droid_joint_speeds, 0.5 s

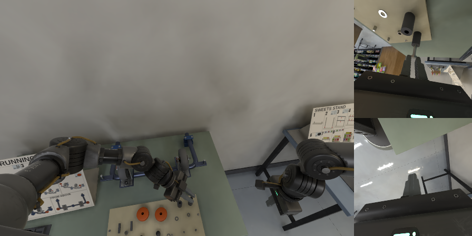R joints 81 46 -117 125 -65 -24 65, 360 -300 167, 0 0 -100, 99 17 0, 0. L joints 49 25 -96 92 -33 -1 35, 362 -13 79, -17 -71 -68, 97 -23 0, 12. Torso joints 926. Base. Camera 129 12 816, 68 10 -73, 15 -99 0

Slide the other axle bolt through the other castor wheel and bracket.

[0.00, 0.00, 0.00, 0.00, 0.00, 0.00, 0.00, 1.00, 0.04, 0.04, 0.03, 0.12, -0.04, -0.05, 0.07, 1.00, 0.000, 0.000, 0.000, 0.000]
